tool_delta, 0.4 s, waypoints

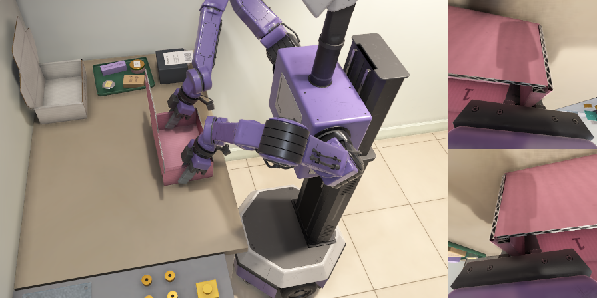R -149 1024 970, -49 87 -9, 26 5 -97, 15. L -88 1024 742, -47 87 -15, 25 -3 -97, 14. Base. Camera 1047, 3 77 64, 100 -4 0

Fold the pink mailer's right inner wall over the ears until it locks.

R465427524503499499514 L470429515496498502515 B500500499
